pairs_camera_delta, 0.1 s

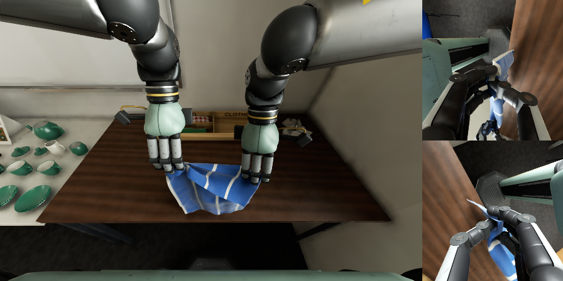R 115 91 365, 5 91 42, -35 41 -84, 0, tips 0 -2 143, 23 0 143, 0 14 148, -23 1 143. L -91 56 335, 0 91 42, 0 -42 91, 0, tips 0 4 142, 23 -1 143, 0 -14 148, -23 -3 145. Base. Head 0 46. Camera 616, 0 -69 -72

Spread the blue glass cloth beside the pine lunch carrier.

R: position x=+1 y=+10 z=-2 rotation rx=-1.1 ry=+1.8 rz=+0.4 thumb thumb_x=+0 thumb_y=+10 thumb_z=-5 index index_x=+0 index_y=+0 index_z=+0 middle middle_x=+0 middle_y=-15 middle_z=-6 ring ring_x=+0 ring_y=-1 ring_z=-1 | L: position x=+1 y=+8 z=-4 rotation rx=-1.0 ry=+0.0 rz=+0.0 grip=-1 thumb thumb_x=+0 thumb_y=-9 thumb_z=-5 index index_x=+0 index_y=+1 index_z=+0 middle middle_x=+0 middle_y=+12 middle_z=-5 ring ring_x=+0 ring_y=+2 ring_z=-1 | base forward=+0 left=+0 turn_left=+0.0
